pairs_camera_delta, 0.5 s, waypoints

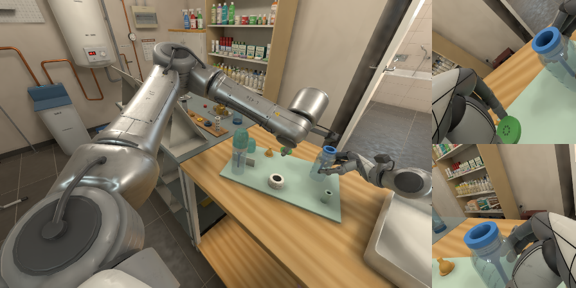R 392 76 616, -69 22 69, 52 -51 68, 49, tips 13 18 134, 25 83 135, 7 84 135, -11 80 131. L 260 18 610, -17 73 66, -57 47 -67, 23, tips 14 -21 134, 16 -74 136, 7 -47 71, -11 -45 63. Base. Camera 500, 0 -81 -58

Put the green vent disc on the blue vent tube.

R: position x=+0 y=+2 z=+1 rotation rx=+0.0 ry=+0.0 rz=-0.1 grip=-15 thumb thumb_x=-3 thumb_y=+16 thumb_z=-2 index index_x=+0 index_y=-8 index_z=-1 middle middle_x=+0 middle_y=-7 middle_z=-2 ring ring_x=+0 ring_y=-3 ring_z=-1 | L: position x=+93 y=-36 z=-52 rotation rx=+0.1 ry=+0.1 rz=-0.1 grip=-15 thumb thumb_x=+0 thumb_y=-6 thumb_z=-1 index index_x=+1 index_y=+5 index_z=-1 middle middle_x=+0 middle_y=+0 middle_z=+1 ring ring_x=+0 ring_y=+0 ring_z=+1 | base forward=+0 left=+0 turn_left=+0.0
